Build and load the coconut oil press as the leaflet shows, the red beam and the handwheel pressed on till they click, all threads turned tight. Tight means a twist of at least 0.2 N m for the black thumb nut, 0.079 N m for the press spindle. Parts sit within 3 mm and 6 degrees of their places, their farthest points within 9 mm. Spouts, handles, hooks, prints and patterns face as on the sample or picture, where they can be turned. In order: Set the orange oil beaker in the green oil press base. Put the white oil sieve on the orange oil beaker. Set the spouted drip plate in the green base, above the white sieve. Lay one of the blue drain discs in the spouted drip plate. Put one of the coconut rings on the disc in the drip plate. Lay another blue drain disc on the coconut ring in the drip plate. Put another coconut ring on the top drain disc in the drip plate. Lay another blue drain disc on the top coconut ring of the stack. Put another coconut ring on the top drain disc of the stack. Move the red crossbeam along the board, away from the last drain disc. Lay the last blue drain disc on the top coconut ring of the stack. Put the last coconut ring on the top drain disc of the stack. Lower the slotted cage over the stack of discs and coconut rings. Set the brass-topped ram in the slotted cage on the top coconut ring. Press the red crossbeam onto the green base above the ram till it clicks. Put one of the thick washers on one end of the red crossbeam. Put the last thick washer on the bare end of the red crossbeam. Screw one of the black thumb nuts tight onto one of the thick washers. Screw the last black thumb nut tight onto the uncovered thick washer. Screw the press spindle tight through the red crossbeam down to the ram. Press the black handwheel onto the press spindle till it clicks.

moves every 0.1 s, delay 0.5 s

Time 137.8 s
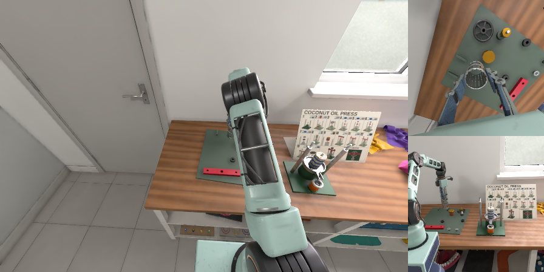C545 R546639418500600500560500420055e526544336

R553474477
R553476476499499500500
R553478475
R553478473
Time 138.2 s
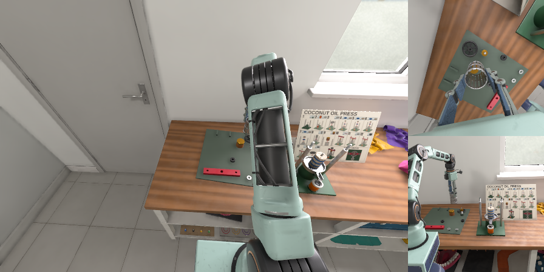C545 R568625409500600500561500420055e535535330

R553480471
R551482470
R550484468500499500500
R550486464e520495489
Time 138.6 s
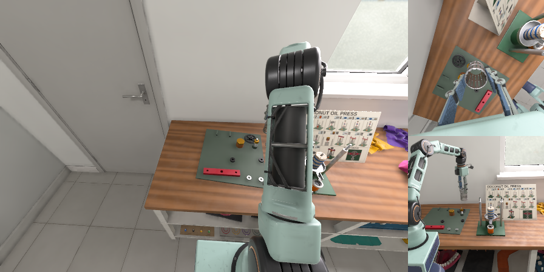C545 R591615399500600500562500421055e546529325

R547489461
R540493460
R534497461
R524500468
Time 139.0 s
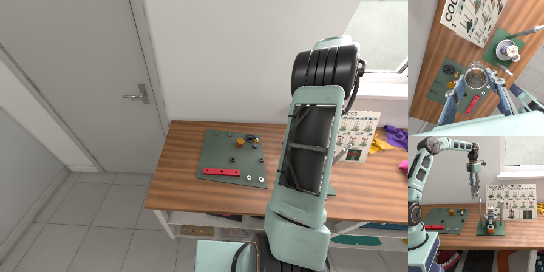C545 R614607386500600500562500422055e557526320

R514502476
R506510486
R502516495
R500517500
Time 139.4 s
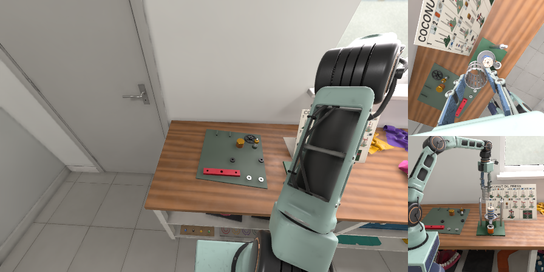C545 R632605369500600500562500422055e564524314

R500513501
R500507500
R500502500
hold
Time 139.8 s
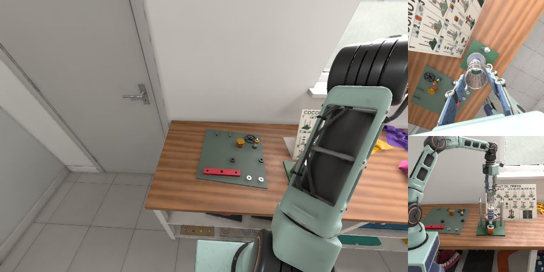C545 R636609362500600500562500422055e566523312

hold
hold
hold
hold
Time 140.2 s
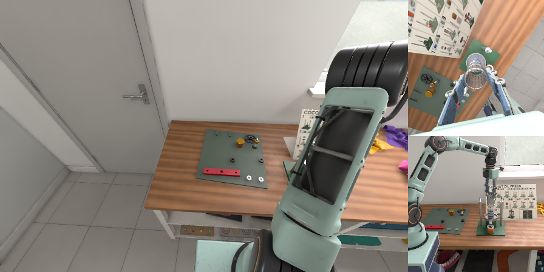C545 R636613362500600500562499422055e566523313

R500503499500499500500
R500507499
R500510500
R499512500
R499519500
R499525500
R500529500
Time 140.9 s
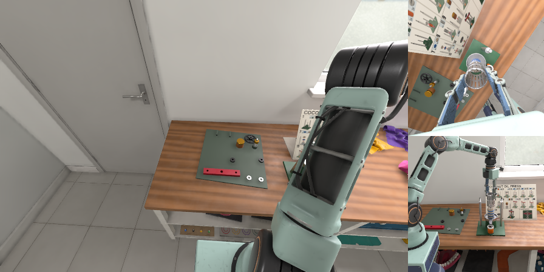C545 R636614362500600500563499422055e566524313

R500530499
R500528500
R500526500
R500518500
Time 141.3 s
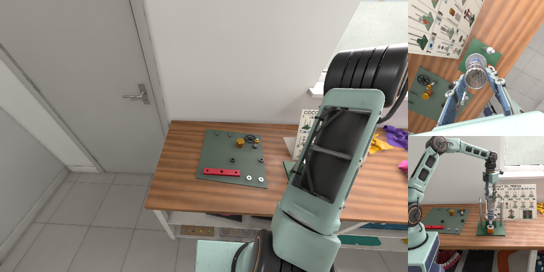C545 R636622362500600500563500422055e567526315

R500511499
R500504499
hold
hold
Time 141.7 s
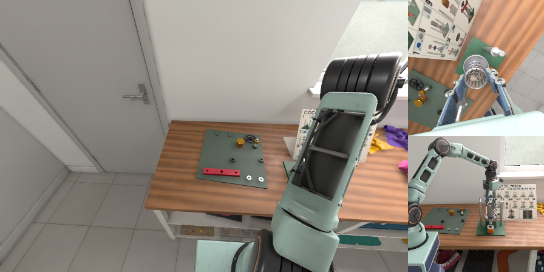C545 R636635362500600499563500422055e569530318

R500501500499500500510
hold
hold
hold
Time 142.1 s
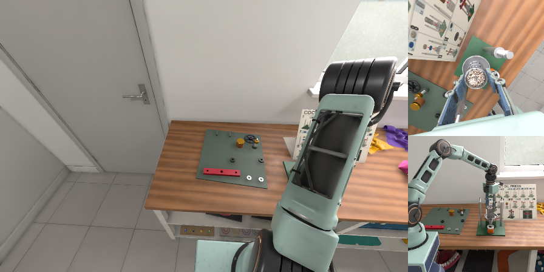C545 R636638362500600500563500422055e570531318

R500496500
R500490500
R503482501
R507477504
R508475508
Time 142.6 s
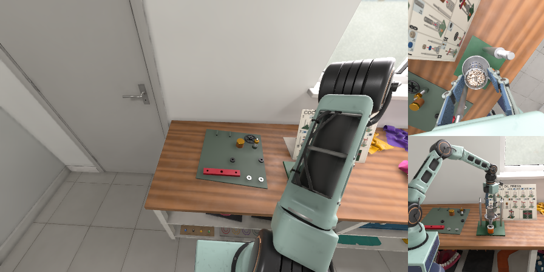C545 R636639362500600499563499422065e570531319

R506473513
R497474518
R485476523
R471481528e481498507
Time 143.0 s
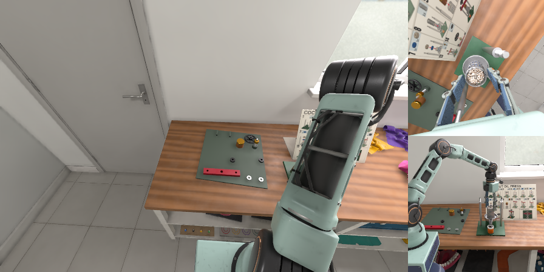C545 R637633362500600499563499422065e570530317

R459487531
R450493533500498500494
R447498531500497500500
R447503529501497500500
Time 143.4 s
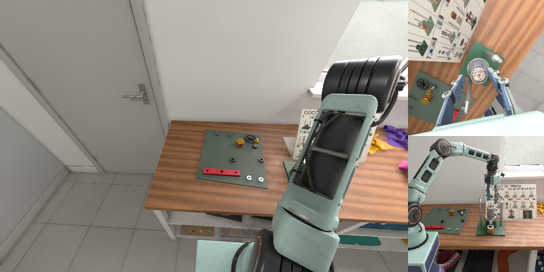C545 R637622368500600499563499422065e568530318

R446507528501497500500
R445511527500497500500
R446515526500497500500
R446519525500497500500
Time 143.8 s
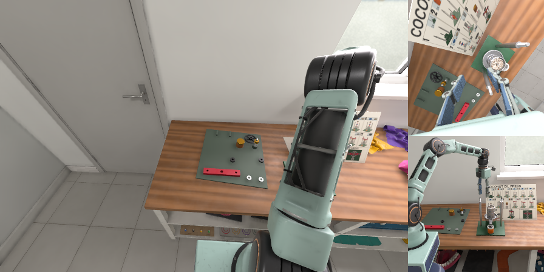C545 R619617382500600499564499423061e557528321

R447521523501497500500
R449525522501497500500e475512511
R450531521
R455535520
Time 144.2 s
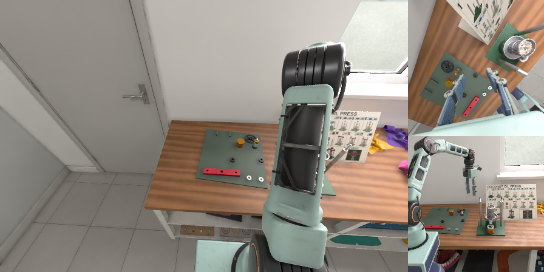C545 R596620394501600499568499426059e546528324

R461540517
R469543513
R480540509
R490530504
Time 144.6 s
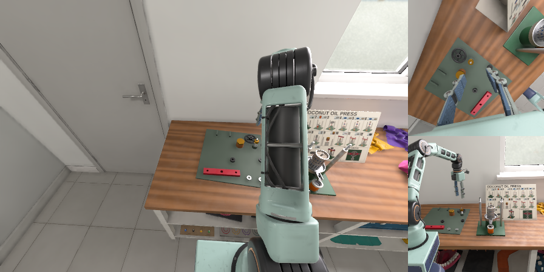C545 R573630404502600500571499429059e535533329

R497520501
R500511500
R500504500
R500501500
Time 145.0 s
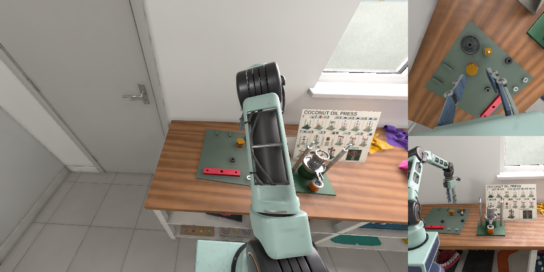C545 R557648411502600500571499429059e530543335

R500500500500499500500
hold
hold
hold
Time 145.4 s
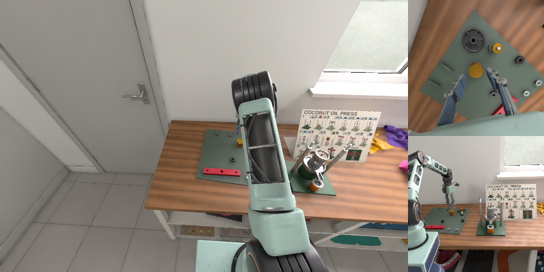C545 R555656411501600500571499429059e530546337

hold
R500507500
R500515500500501501500
R500523500
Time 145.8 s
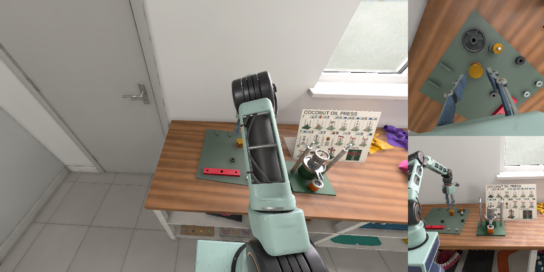C545 R555656411501600500571499430059e530546337

R500525500
R500521500
R500513500
R500506500
hold
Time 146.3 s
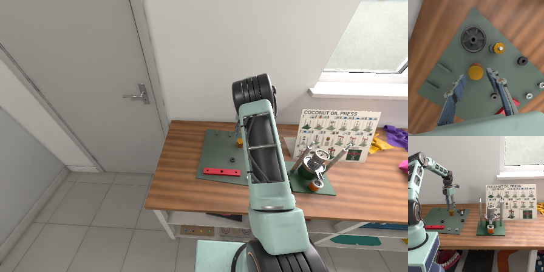C545 R555661411500600500571500429059e530549338

hold
R500500500500500500481
hold
hold
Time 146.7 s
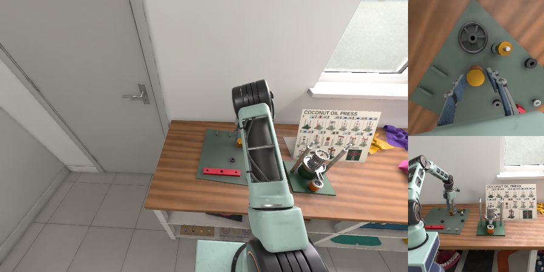C545 R555668411500600500571500429059e531553340

hold
hold
hold
hold
hold
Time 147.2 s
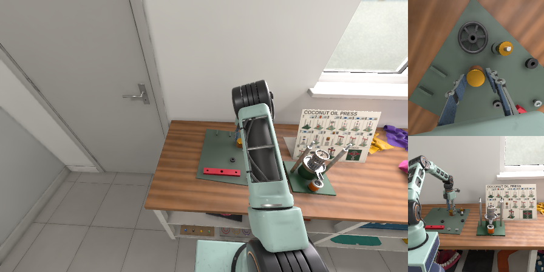C545 R555668411500600500571500429046e531553340

R500492500
R501484500
R503476497
R506474492
R514471481
R524471469
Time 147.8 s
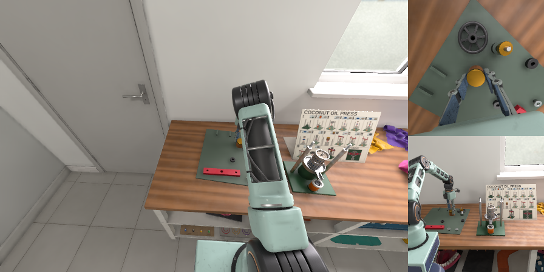C545 R555667411500600500571500429046e531552340

R532471460e508462477
R535472456e510464475
R537474454e513467474
R538476454499499500500e514472474
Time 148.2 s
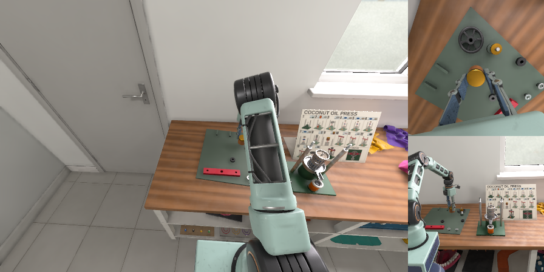C545 R559656407501600500571500429046e532543335

R539477455
R540477456
R542477456
R544479457
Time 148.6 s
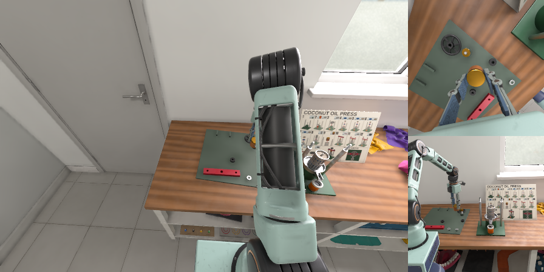C545 R573645389500600501571500429046e536527324

R545479458
R546480460499499500500
R548481465
R550481470
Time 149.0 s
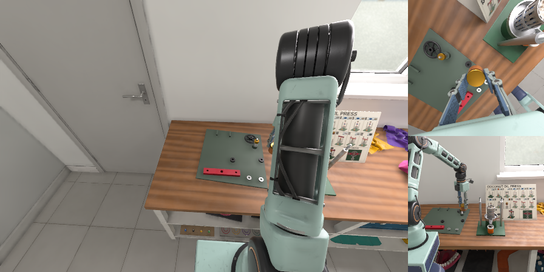C545 R591635370500600501571500430046e543516313

R547485480
R542489492
R535494506
R528497517
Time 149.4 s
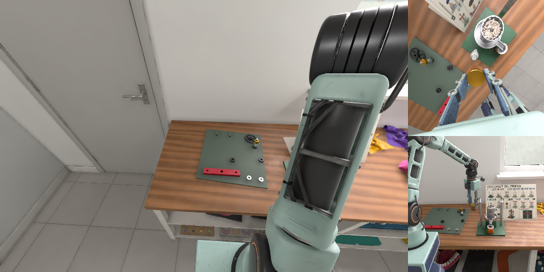C545 R611626352500600500572500430046e552512304

R520502528
R513504533
R507504528
R503502517
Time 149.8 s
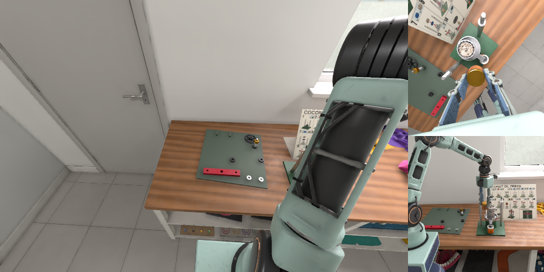C545 R630621348500600500572500430046e561516306

R501500508
hold
hold
hold
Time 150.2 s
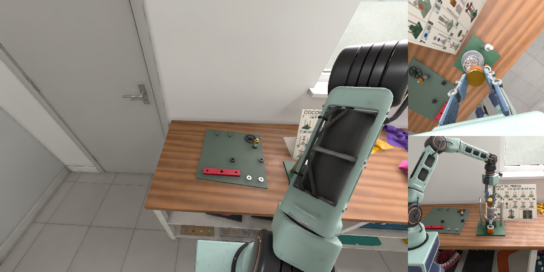C545 R636622360500600499572499430046e567524313

hold
hold
hold
R499500500501499499500
hold
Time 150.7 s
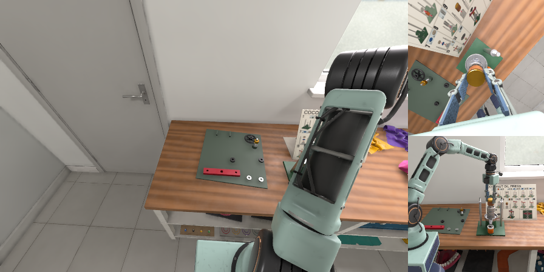C545 R636622362500600500572500430046e567525314

R499500499501500499500
R499500499500500499500
R499503500500500499500
R500506500
R500510500
R500511500
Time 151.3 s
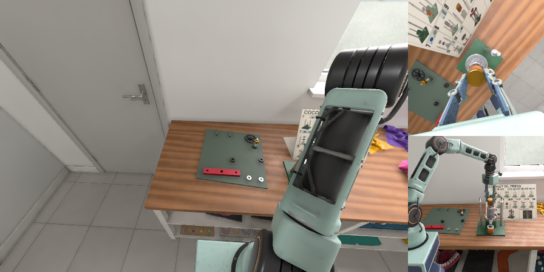C545 R636623362501600501572500431046e567524314

R500510500
R500508500
R500505500
hold
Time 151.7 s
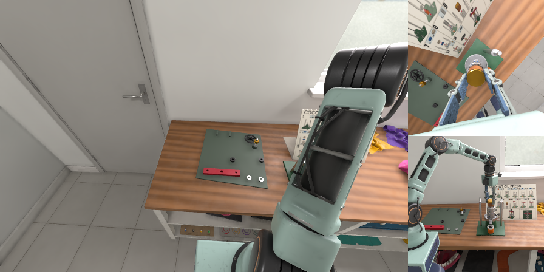C545 R636625362502600501572499431046e566525314

hold
hold
R500500500500500500510
hold
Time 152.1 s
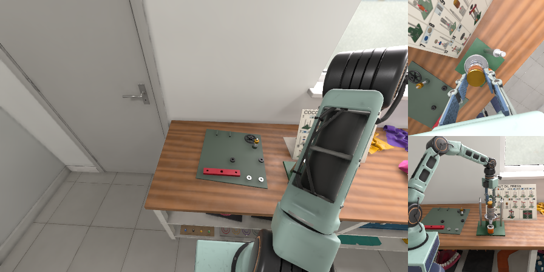C545 R636629362502600501572499431046e567526315

hold
hold
R500498500
R500492499
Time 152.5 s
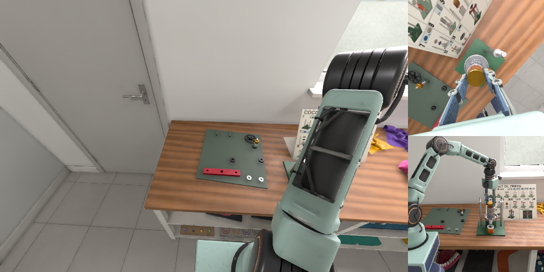C545 R636629362502600501572499431047e567526315

R500485499
R500476500e494493496
R499468500e493492495
R496466500
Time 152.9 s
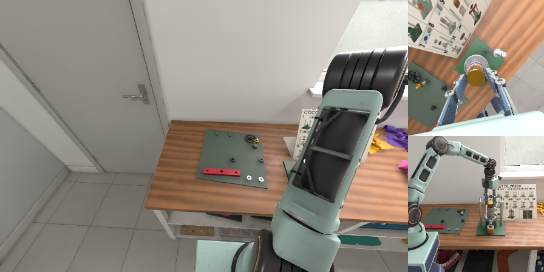C545 R636629362502600501572499431056e567526315

R491469498
R481475498
R471483498
R458494499
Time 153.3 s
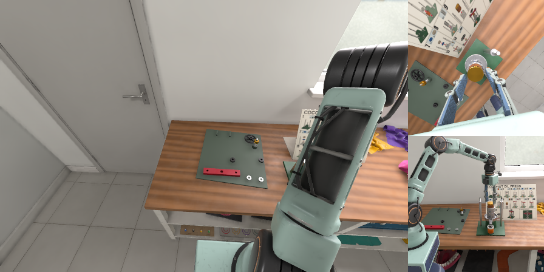C545 R636619362502600501572499431056e565523313

R448503499500500500490
R441511500
R441517500
R442523501499501500500
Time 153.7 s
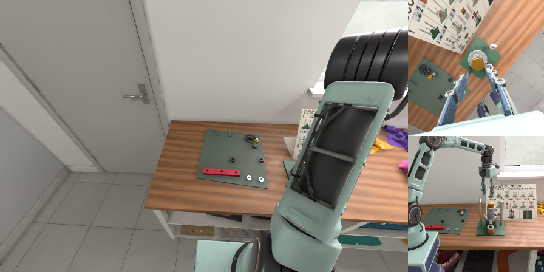C545 R628608361502600501572499431056e559517308

R443525500499503501500
R443526501500510501500
R444528501500517501500
R444530501500520501500e475502505
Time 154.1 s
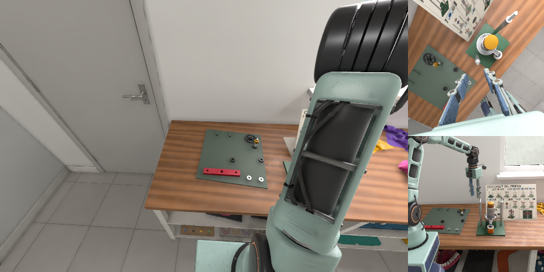C545 R604612361503600502572499431046e546509301

R445531501500521501500
R447531501500521501500
R448532501500522501500
R447534501500522501500
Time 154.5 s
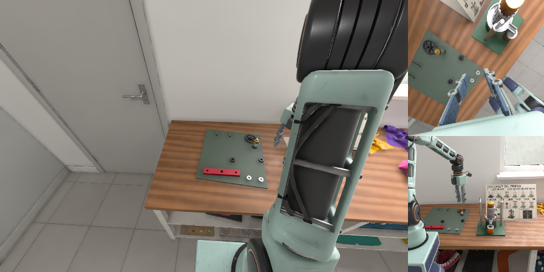C545 R579624361503600501562499421046e536507299

R448535501500521501500
R449535501501521501500
R451535501501520501500
R459532501500516501500
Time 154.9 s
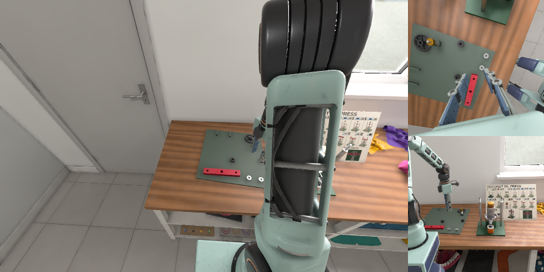C545 R555638362502600500534500406046e525510302

R469526501500510501500
R480519501
R489513500501501501500
R496506500
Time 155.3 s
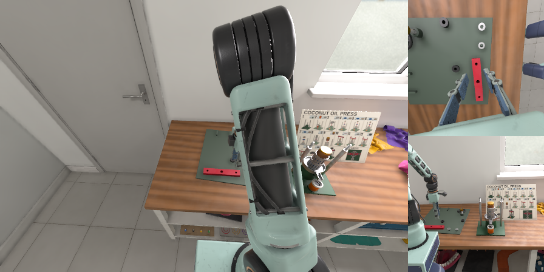C545 R533653362502600500503500400046e512517308

hold
hold
hold
hold
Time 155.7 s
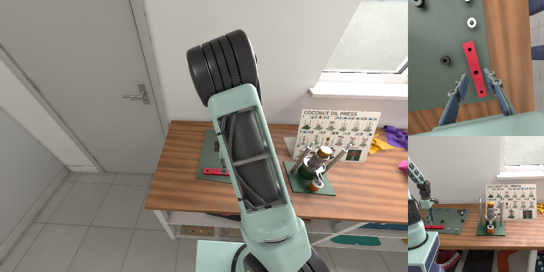C545 R524662363501600500494501400046e506522312

hold
hold
R500506500500501500500
R500512501
R499517501
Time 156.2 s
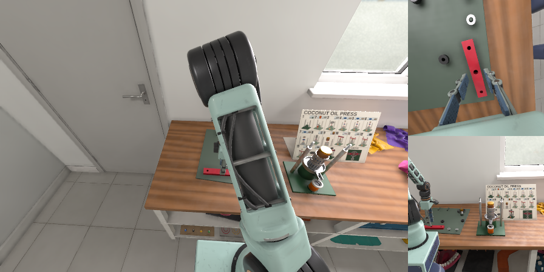C545 R523663363500600501494501400046e507522313

R500519500
R500516500
R500511500
R500505500500500500500
hold
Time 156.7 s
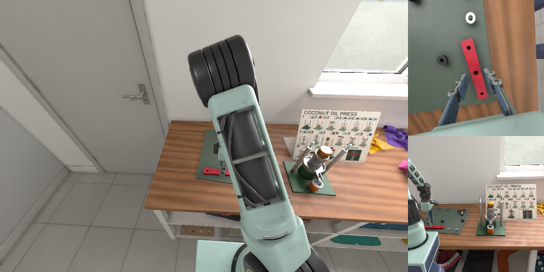C545 R523667363500600501493501400046e507525315

hold
R500500500500500500477
hold
hold
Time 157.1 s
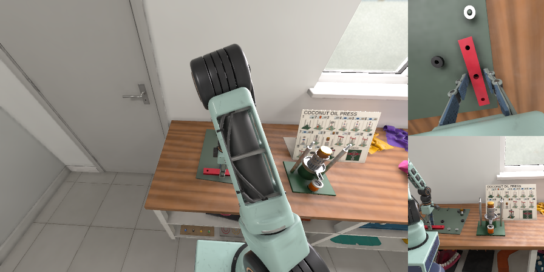C545 R523672363501600500493501400046e507528319

hold
hold
hold
hold
hold
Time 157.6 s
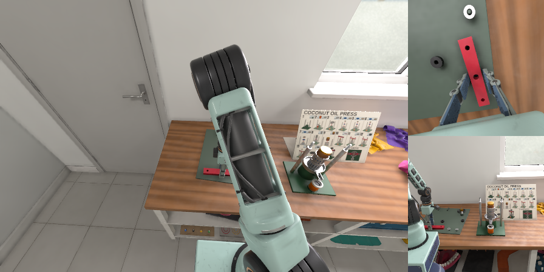C545 R523672363501600500493500400032e507528319

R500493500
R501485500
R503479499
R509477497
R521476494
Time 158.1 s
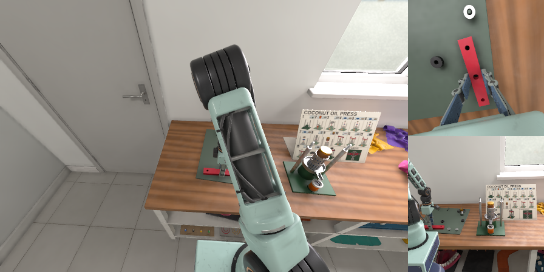C545 R523672363501600500493500400032e507528319

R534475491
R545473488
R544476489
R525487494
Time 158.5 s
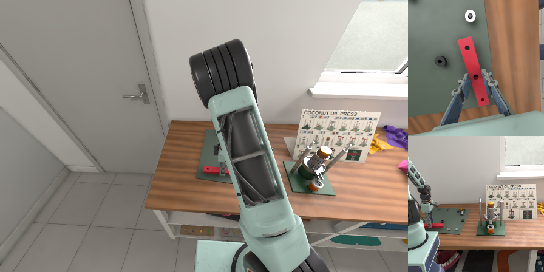C545 R524666363500600501493501400033e508523314

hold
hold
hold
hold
